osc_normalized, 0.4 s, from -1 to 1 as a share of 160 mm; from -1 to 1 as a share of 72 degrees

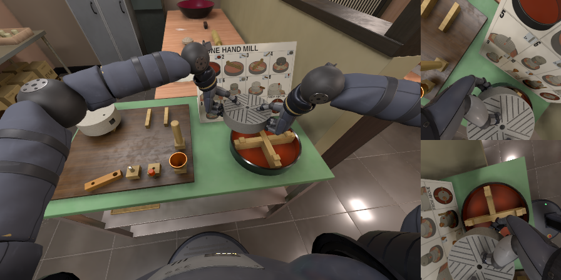R 493 -237 164, 71 46 -53, -31 -47 -83, 51, tips 16 18 124, 24 86 125, 6 82 126, -10 43 56, -22 41 51. L 556 -138 162, -12 -84 -53, -30 -48 83, 52, tips 16 -16 124, 23 -86 125, 6 -81 126, -10 -43 56, -22 -42 51. Base. Head -7 52. Camera 128 -11 526, 61 -7 -79, -12 -99 0

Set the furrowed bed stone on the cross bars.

[-0.225, -0.362, -0.216, -0.001, -0.002, -0.079, 0.25, -0.006, -0.011, 0.000, 0.001, -0.009, -0.006, 0.000, 0.000, 0.000, 0.000, 0.000, 0.000, 0.000, 0.000, 0.000, -0.163, -0.397, -0.216, 0.005, -0.001, -0.076, 0.22, -0.001, 0.012, 0.007, 0.006, -0.021, 0.012, 0.001, -0.009, 0.005, 0.000, 0.000, 0.000, 0.000, 0.000, 0.000, 0.000, 0.000, 0.000, 0.000, 0.000]
